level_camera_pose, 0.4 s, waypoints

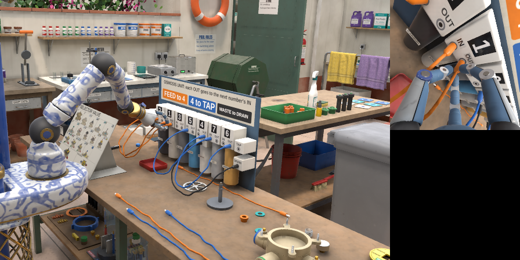R -132 537 2048, 69 48 53, 72 -43 -54, 14, tips 0 -13 147, 15 9 147, -12 7 147. Base. Camera 741, 1 26 97, 100 -4 0
R467634762569548553572457446014t500500500i500500500m500500500 B500500500

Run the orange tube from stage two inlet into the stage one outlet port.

R468634762569548553572457446000t500507500i501500500m509495499
